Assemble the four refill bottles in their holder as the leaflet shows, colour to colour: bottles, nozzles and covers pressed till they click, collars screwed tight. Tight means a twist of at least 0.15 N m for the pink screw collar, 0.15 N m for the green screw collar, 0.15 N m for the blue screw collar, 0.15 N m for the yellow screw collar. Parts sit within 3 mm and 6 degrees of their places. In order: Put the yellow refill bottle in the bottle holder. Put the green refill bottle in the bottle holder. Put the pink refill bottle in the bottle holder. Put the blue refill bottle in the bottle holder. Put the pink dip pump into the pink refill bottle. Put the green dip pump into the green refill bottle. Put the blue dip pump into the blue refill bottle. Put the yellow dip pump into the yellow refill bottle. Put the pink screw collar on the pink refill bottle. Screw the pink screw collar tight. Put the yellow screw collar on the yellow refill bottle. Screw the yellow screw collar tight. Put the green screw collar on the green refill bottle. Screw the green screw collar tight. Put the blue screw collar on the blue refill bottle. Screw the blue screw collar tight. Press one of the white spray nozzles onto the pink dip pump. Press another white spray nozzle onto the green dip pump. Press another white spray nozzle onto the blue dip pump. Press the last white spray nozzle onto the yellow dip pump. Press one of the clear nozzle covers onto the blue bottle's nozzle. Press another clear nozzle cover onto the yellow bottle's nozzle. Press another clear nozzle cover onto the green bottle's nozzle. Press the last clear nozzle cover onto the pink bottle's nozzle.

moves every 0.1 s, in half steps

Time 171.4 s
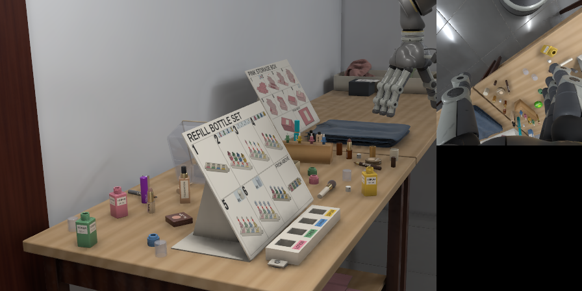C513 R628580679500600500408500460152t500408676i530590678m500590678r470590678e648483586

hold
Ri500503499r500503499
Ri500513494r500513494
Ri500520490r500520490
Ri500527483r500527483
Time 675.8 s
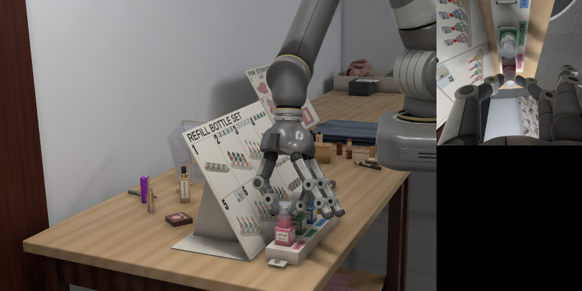C513 R528609557492597477585494447018t500480674i530608670m500521677r470608670e581457587

R502500499t500501500m500499500
R502500499t500499500m500501500
Rt500498500m500502500
Rt500497500m500502500
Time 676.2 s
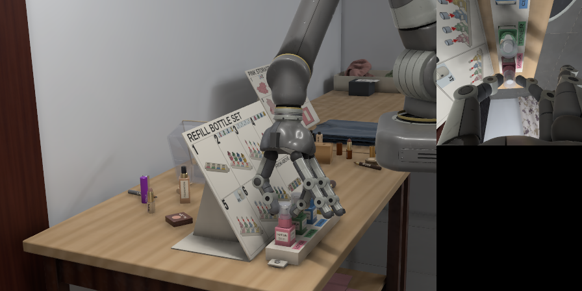C513 R528608557493597478585494447023t500477675i530608670m500523677r470608670e581456588

Rt500492500i500505497m500507500r500505497
Rt500490500i500510492m500507500r500507495
Ri500511491
Rt500496501i500510492r500511491
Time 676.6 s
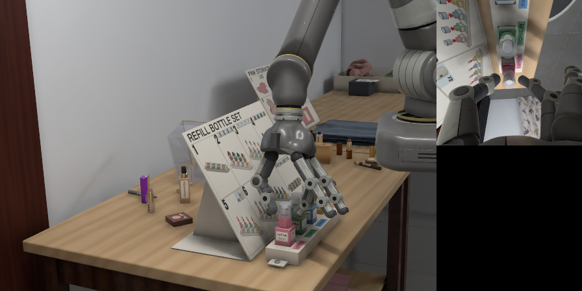C513 R528608557493597478585494447039t500468675i530616664m500530677r470613667e581456588

R498494501t500494501i500508493m500506501r500509492
R498474501t500486501m500514501r500509492
R500448500t500481500i500503497m500519500r500509492
R504424503504500498500i500502498m500515500r500509492
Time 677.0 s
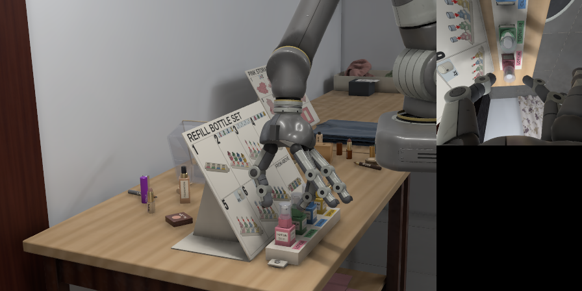C513 R528602557493597478585494447063t500456676i530623658m500542678r470619662e587454590

R506412511510500497500r500505496
R510412519515500494500r500504496
R514418526519500492500r500502498
R517434532523500492500
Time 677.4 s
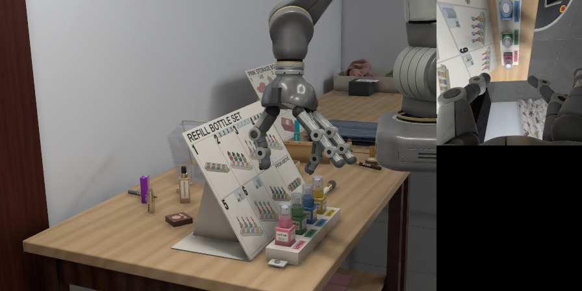C513 R530583561496599487585497447079t500448676i530624657m500550678r470624657e603451597

R514452531523500492500
R510478519517500493500
R504498507511500494500
R501504502505500497500
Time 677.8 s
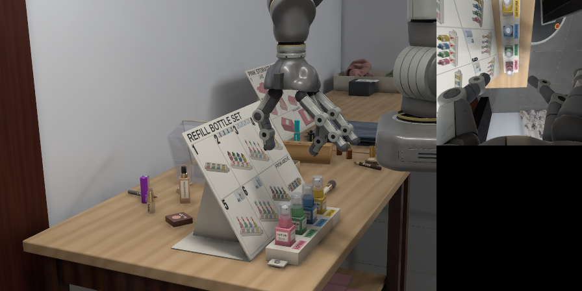C513 R533577566500600499585500447080t500448676i530624657m500550678r470625657e606450598

hold
hold
hold
hold
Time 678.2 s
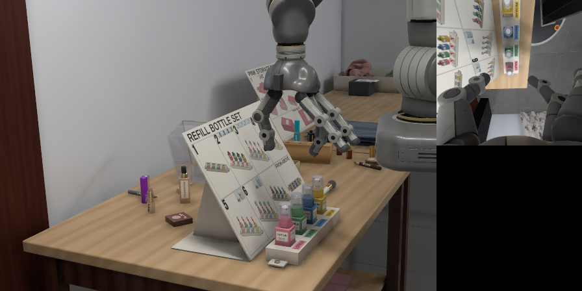C513 R532577566500600500585500447080t500448676i530624657m500550678r470625657e606450598

hold
hold
hold
hold
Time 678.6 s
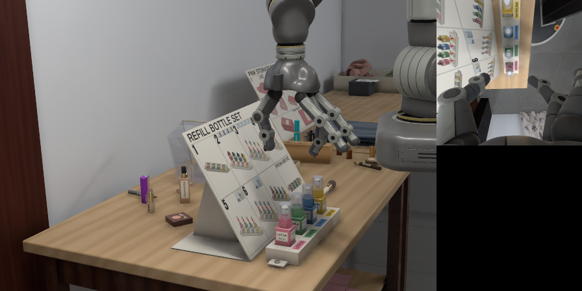C513 R532577566500600500585500447080t500448676i530624657m500550678r470625657e606450598

hold
hold
hold
hold
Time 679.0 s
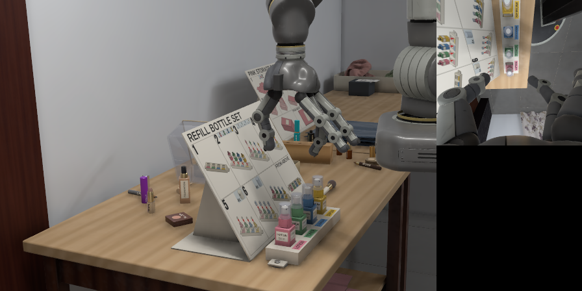C513 R532577566500600500585500447080t500448676i530624657m500550678r470625657e606450598

done
